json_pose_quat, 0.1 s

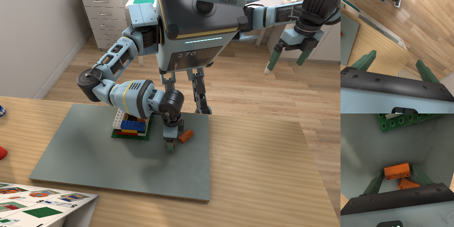R 504 -230 37, 0 0 -100, -94 34 0, 81. L 448 206 280, 0 0 -100, 0 100 0, 110. Base. Camera 889 -331 683, -61 15 -77, 24 97 0
{"right": {"position": [0.504, -0.230, 0.037], "rotation": [0.002, -0.572, 0.820, -0.001], "gripper": 0.081}, "left": {"position": [0.448, 0.206, 0.280], "rotation": [0.000, 0.000, -1.000, 0.000], "gripper": 0.110}, "base": [0.000, 0.000, 0.000]}

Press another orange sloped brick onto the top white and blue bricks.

{"right": {"gripper": 0.054}}
